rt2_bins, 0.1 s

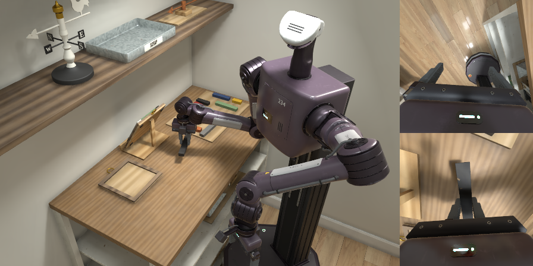R 297 -426 72, 0 0 -100, -80 61 0, 26. L 424 287 174, 0 0 -100, 0 -100 0, 110. Base. Camera 845 831 1152, -36 -72 -60, -89 45 0

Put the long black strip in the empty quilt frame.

0 149 140 128 129 129 160 217 128 128 128 128 128 128 0 128 128 128
